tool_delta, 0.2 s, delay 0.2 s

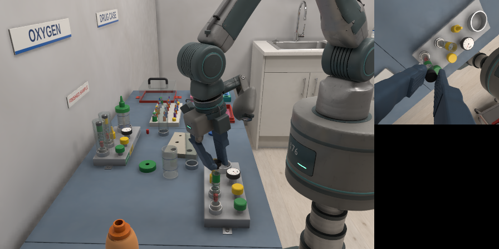R 73 369 639, 19 97 12, 83 -23 50, 19. Base. Camera 549, -1 40 92, 100 2 0

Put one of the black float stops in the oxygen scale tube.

R499500501500499500497 B500500500
